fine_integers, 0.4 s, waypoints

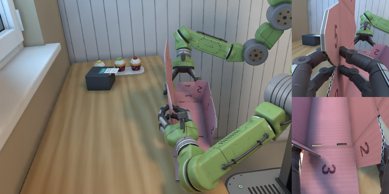R 447 -146 834, 18 65 -74, 97 -24 1, 126, tips 17 -73 148, 18 70 148, -18 74 147, -18 -101 129. L 549 116 899, 5 -99 10, -100 -5 4, 0, tips 19 3 145, 18 -10 145, -18 -8 145, -18 5 145. Base. Camera 684 813 1326, -8 -88 -46, -99 12 -6
44666,-14636,83397,-20298,-15901,-8046,12610,1728,-7305,14839,1842,7048,14840,-1842,7439,14682,-1842,-10110,12938,54884,11556,89920,11931,-10843,12635,0,1867,283,14466,1842,-965,14483,-1842,-838,14475,-1842,474,14462,0,0,0

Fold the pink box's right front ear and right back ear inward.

43320,-13560,83787,-20113,-15857,-7883,12554,1864,-7162,14899,1842,7182,14817,-1842,7406,14695,-1842,-10131,12956,54718,11391,89697,11932,-10842,12701,0,1780,-1839,13139,1842,2566,12152,-1842,2847,11678,-1842,-2946,12055,5,7,3
